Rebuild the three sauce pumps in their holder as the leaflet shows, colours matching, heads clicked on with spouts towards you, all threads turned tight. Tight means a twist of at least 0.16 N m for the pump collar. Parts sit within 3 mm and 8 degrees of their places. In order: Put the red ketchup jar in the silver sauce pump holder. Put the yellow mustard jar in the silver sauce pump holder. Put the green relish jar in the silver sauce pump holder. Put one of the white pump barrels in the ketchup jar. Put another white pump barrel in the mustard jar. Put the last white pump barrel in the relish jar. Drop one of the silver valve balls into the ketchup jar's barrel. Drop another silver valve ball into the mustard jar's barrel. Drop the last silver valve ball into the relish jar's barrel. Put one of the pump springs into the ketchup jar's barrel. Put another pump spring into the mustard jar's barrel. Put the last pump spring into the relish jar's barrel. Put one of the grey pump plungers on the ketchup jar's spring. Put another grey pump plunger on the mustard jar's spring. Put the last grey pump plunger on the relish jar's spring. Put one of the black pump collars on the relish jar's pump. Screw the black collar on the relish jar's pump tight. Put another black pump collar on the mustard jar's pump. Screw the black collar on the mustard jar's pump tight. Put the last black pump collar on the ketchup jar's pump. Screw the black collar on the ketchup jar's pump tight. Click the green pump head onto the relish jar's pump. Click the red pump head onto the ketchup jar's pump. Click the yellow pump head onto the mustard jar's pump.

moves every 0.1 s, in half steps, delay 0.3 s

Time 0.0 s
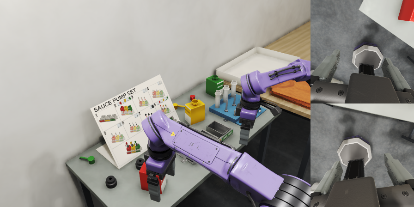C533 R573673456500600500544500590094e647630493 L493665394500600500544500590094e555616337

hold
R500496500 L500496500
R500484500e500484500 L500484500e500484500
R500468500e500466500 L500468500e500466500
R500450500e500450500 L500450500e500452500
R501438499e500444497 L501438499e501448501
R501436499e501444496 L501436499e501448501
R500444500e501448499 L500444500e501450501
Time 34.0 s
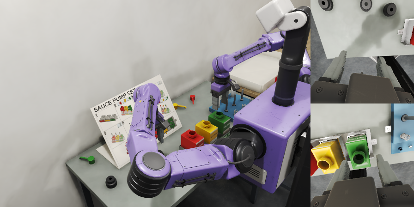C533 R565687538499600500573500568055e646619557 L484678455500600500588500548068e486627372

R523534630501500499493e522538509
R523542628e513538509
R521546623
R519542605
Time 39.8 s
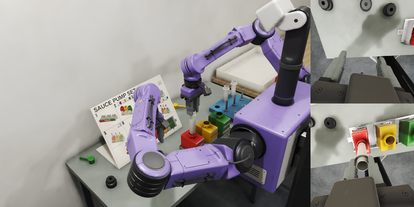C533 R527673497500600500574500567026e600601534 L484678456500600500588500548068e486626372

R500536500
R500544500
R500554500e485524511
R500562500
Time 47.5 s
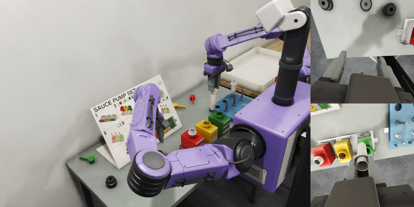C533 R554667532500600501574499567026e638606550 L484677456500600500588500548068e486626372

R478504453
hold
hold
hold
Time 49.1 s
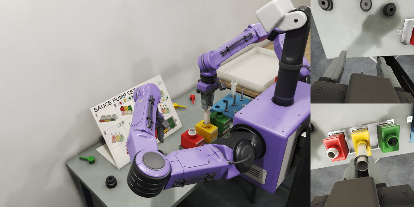C533 R545678513500600500574500567026e620603546 L484678455500600500588500548068e486626372

R500564500e479524511
R500566500e478526513
R500564500e481526512
R500550500e485520508
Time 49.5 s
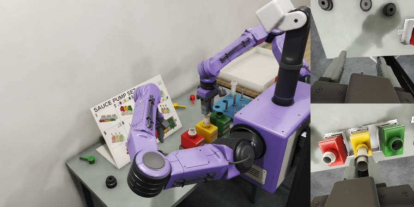C533 R545687513500600500574500567026e617606547 L484678455500600500588500548068e486626372

R500534500e488514505
R501518499e495508503
hold
hold
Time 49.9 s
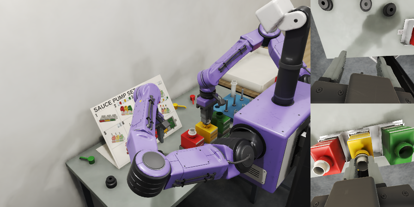C533 R545697513500600500574500567026e614610549 L484678456500600500588500548068e486626372

hold
R501500501500500500511
hold
hold
R500500500
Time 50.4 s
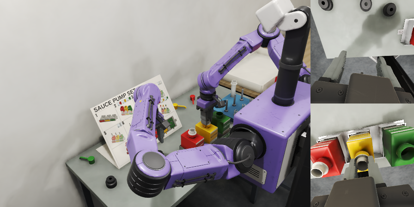C533 R545698513500600500574500567026e614610549 L484678455500600500588500548068e486626372

R500494500
R501470501
R505440507
R517420532e554478500
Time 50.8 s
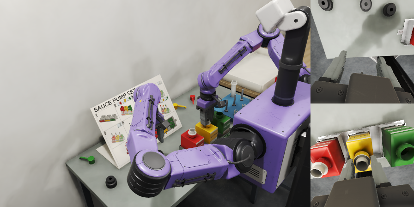C533 R545698513500600500574500567037e614610549 L484678455500600500588500548068e486626372

R533416559e577486510
R550432588e595504520
R563452604500500500504e600516523
R567476614e600530523
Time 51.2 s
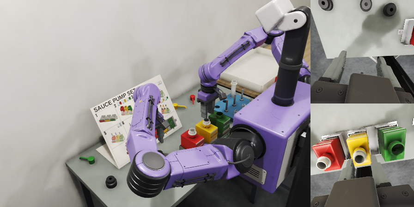C533 R548686518500600500574500567037e622606549 L484678455500600500588500548068e486626372

R567488617e596538519
R567500617e589544515
R569504618e581548511
R569510618e574548507
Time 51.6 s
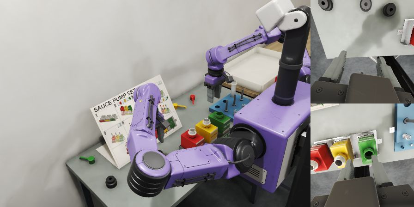C533 R558679535499600500574501567041e637609552 L484678456500600500588500548068e486626372

R570514619e565550505
R569516618e560548502
R569518618501500499503e551546500
R569520618e541542499
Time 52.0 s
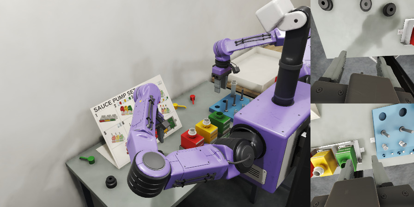C533 R569680555499600500574501567041e652617555 L484678455500600500588500548068e486626372

R569522618e534540498
R569528618e524536500
R567534617e517534502
R566540612
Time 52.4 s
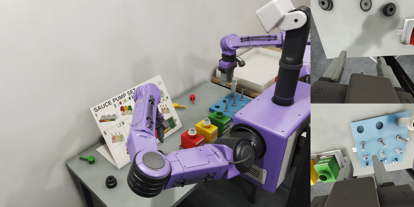C533 R583683578499600499574501567044e664627555 L484678455500600500588500548068e486626372

R563546607501500499500
R553544590
R542538570
R525524541
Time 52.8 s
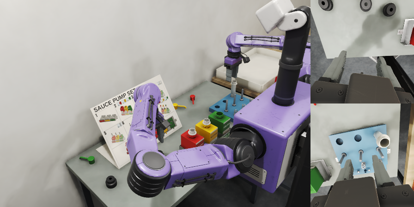C533 R593689596499600499574501567044e666632555 L484677456500600500588500548068e486626372

hold
R503504505
R500502500501500499500
hold
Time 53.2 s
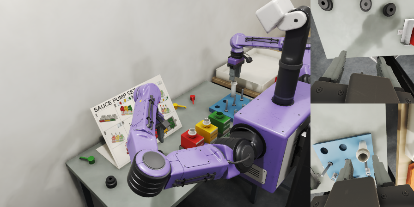C533 R600695607499600499574501568044e666634555 L484678456500600500588500548068e486626372

R500504500
R499518501
R499534501
R499538501
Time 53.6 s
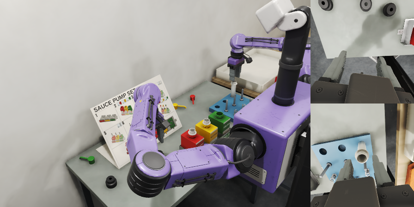C533 R600695608500600500574500568044e666634555 L484678456500600500588500548068e486626372

R499532501
R499520499
hold
hold
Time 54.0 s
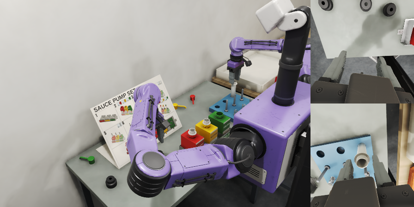C533 R600700608500600500574500568044e665635556 L484678456500600500588500548068e486626372

R500498500500500500478
hold
hold
R500500500
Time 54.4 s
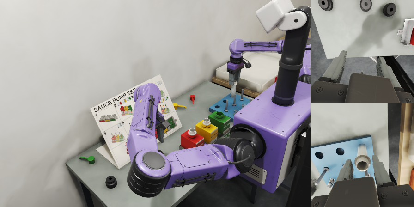C533 R600702608500600500574500568026e665635556 L484678455500600500588500548068e486626372

R500496500500500500495
R500472500
R499442499
R494412486e505484494
R485396468e507480493
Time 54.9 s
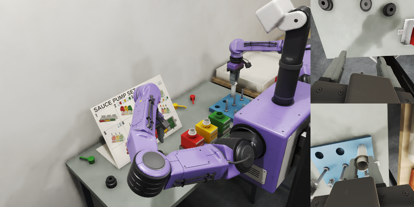C533 R600701608500600500574500568026e665635556 L484678456500600500588500548068e486626372

R474396445
R467406425
R458424409
R455438398
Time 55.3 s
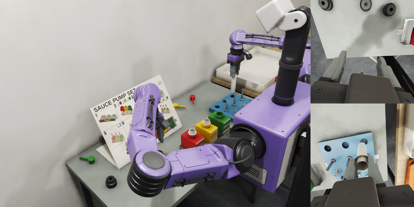C533 R597684603500600500574500567026e666631555 L484677456500600500588500548068e486626372

R450452391
R450460388
R447470385e483470495
R448480384
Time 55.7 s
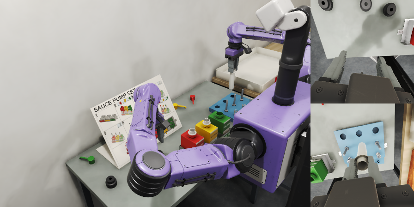C533 R590672586500600501574499568026e666626553 L484678456500600500588500548068e486626372

R447490383
R445494381
R445500381e457458497
R446502380e452458497
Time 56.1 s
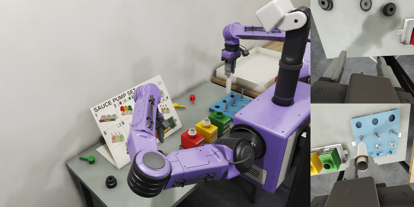C533 R580667566500600501574499568026e662620552 L484678456500600500588500548068e486627372

R446506380e446458495
R447508385e439456491
R456508402e444464490
R466506424
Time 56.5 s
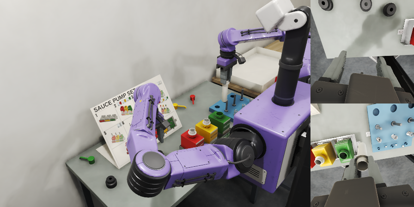C533 R571667545501600501574499568026e654611551 L484677456500600500588500548068e486626372

R481504456
hold
R498502496
hold
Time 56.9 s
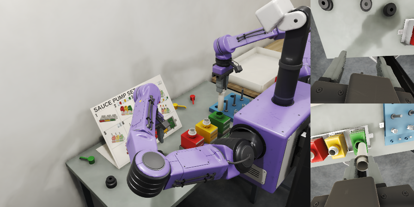C533 R564668532501600501574499568026e647606550 L484678455500600500588500548068e486626372

hold
R499508499
R499518499
R500526500
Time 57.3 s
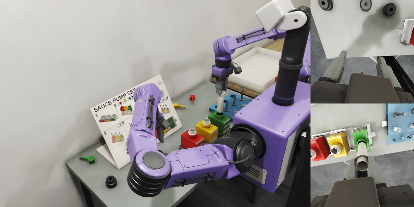C533 R564669530500600500574500568026e645606549 L484678456500600500588500548068e486626372

R501530499
R500530500
R501532499
R500530500
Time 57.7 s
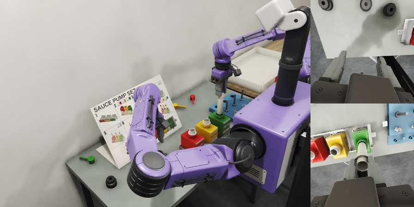C533 R564673530500600500574500568026e644607550 L484678456500600500588500548068e486626372

R500532500
R500536500e495518512
R500544500e492522515
R500554500
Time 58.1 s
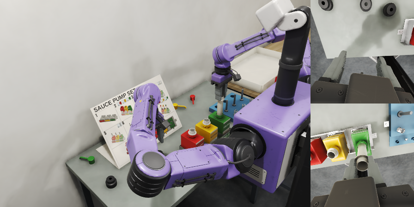C533 R564678530500600500574500567026e643608551 L484678455500600500588500548068e486626372

R500564500
R501568499
R500562500
R500548500e489522512
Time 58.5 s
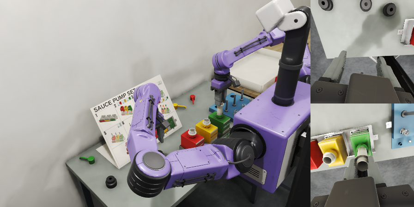C533 R564687530501600500574500568026e641612554 L484677456500600500588500548068e486626372

R501534501
R501518499
hold
hold
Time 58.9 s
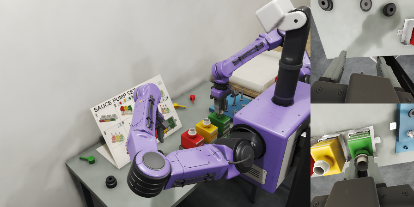C533 R564697530500600500574500568026e639615556 L484678455500600500588500548068e486627372

R500500500
hold
R499500501500500500511
hold
R500500500
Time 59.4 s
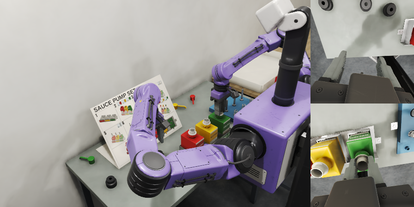C533 R564698530500600500574500568026e639616556 L484678455500600500588500548068e486627372

hold
R501496501
R501474501
R507452504500500500497
R534452519
